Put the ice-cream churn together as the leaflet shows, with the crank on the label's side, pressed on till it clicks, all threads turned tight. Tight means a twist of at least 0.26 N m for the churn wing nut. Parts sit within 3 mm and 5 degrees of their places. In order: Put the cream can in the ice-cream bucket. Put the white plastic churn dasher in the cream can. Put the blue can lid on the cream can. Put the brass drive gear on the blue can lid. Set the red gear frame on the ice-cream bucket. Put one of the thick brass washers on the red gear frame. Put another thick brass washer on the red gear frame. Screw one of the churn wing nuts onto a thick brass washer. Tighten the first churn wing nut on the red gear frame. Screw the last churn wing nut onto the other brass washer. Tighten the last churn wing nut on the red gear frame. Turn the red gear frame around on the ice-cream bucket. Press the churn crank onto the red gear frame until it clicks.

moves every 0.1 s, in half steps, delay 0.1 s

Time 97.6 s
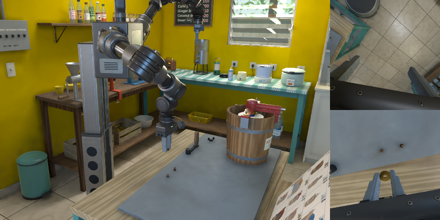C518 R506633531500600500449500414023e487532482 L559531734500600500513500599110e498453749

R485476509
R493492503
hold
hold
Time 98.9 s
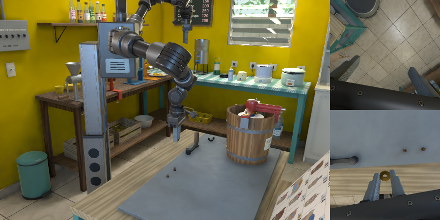C518 R522629550500600500469500405023e518530496 L534532759500600500492500600110e471453760

B500500575
B500500573
B500500571
B500500564
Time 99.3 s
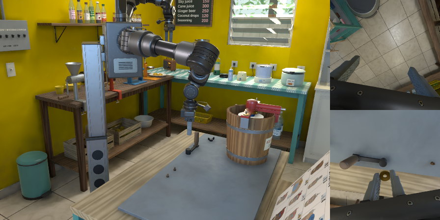C518 R538629571500600500490500400023e545530518 L504531778500600500470500595110e441453766

B500500555
B500500544
B500500532
R500500496 L503498496 B500500519
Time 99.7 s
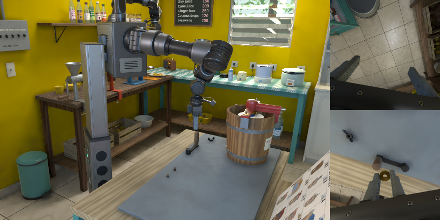C518 R545629586500600500503500400023e558530532 L484532786500600500458500591110e426453766

L505498496
R500502496
hold
hold
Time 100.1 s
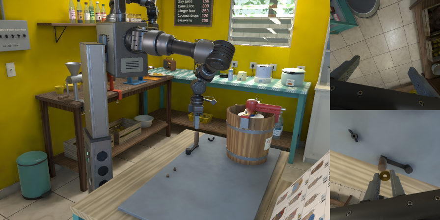C518 R546629587500600500505500400023e561530536 L481531787500600500456500590110e421453765

hold
hold
R518480500
R538460502
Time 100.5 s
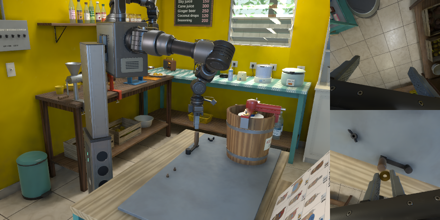C518 R546629587500600500505500400023e561530536 L481531787500600500456500590110e422453765

R558442501
R567430502
R574422503
R577420504500502500500
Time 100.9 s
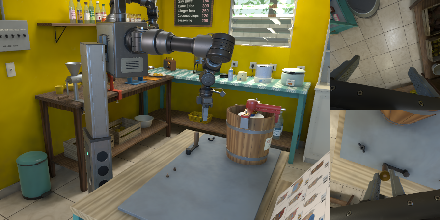C518 R558616588500600500505500400023e560522533 L481531787500600500456500590110e422453765

R577420504e500444504
R578420505e503436516
R581422504e504440518
R583426503e504440522
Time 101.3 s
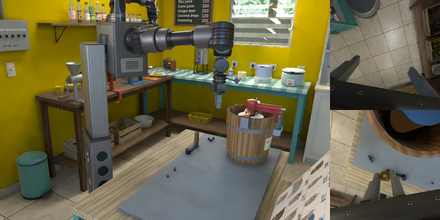C518 R575599588499600500505500400023e559510533 L481531787500600500456500590110e422453765

R588430503499502498500e506442532
R592436503
R599448504
R602464505
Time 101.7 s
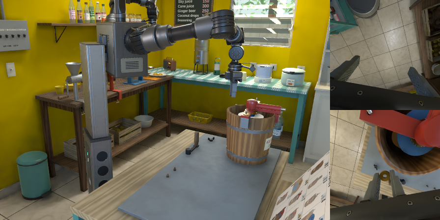C518 R596584589500600500504500400023e562498542 L481531787500600500456500590110e422453765

R601480503
R597492503
R585500502499502498500
R572504502
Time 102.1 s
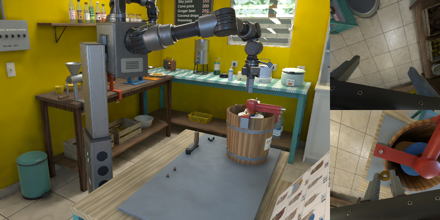C518 R614581590499600501504501400023e565497552 L481531787500600500456500590110e422453765

R547514500
R522526501
R509528500
R502524499
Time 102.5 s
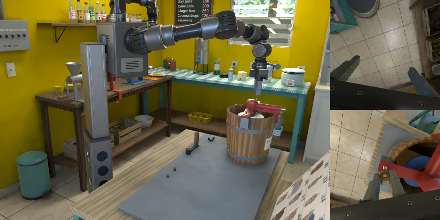C518 R622584590500600500503500400023e569500563 L481532787500600500456500590110e422453765

R499514498
hold
hold
hold
R500502500
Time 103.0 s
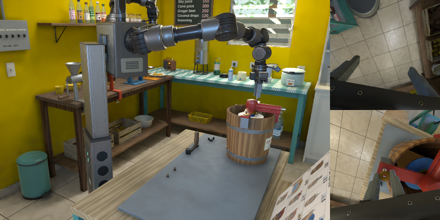C518 R622587590500600500503500400023e569502563 L481531787500600500456500590110e422453765

R501506502
R501510502
R501512502
R500512500
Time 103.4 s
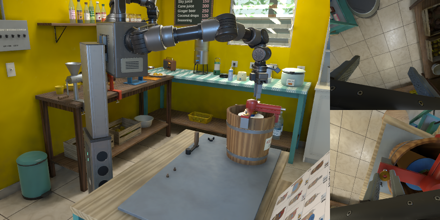C518 R623588590500600500503500400023e569503564 L481531787500600500456500590110e422453765

R500512500
R500512500
R500512500
R500512500
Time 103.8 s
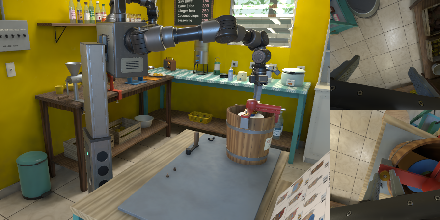C518 R623591591500600500503500400023e570505564 L481531787500600500456500590110e422453765

R500512500
R500512500
R500508500
hold
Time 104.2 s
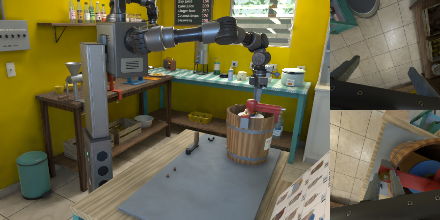C518 R623593591500600500503500400023e570506564 L481531787500600500456500590110e422453765

hold
hold
R499502498498500501517
hold
hold
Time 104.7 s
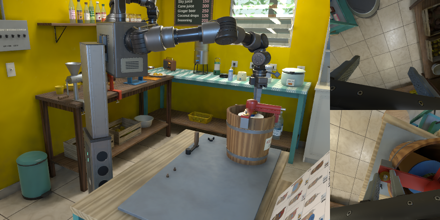C518 R623593590500600499503499400028e570506564 L481531787500600500456500590110e422453765

R499502503
hold
R497496504501500502505
R492470506500498500500
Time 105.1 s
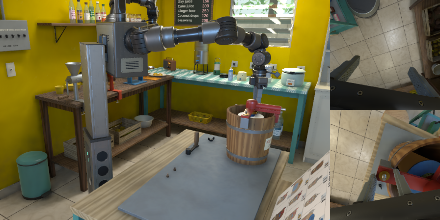C518 R623593590500600499503499400044e570506564 L481531786500600500456500590110e422453765

R483442510e487454482
R447446518502494499500
R412476528500492500500
R400516532500490500500
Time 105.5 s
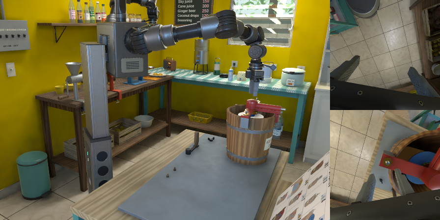C518 R615585593500600500506500400044e568499560 L481532787500600500456500590110e422453765

R406550531501490502500
R420578527501490502500
R432590525501490502500
R439596524501490502500
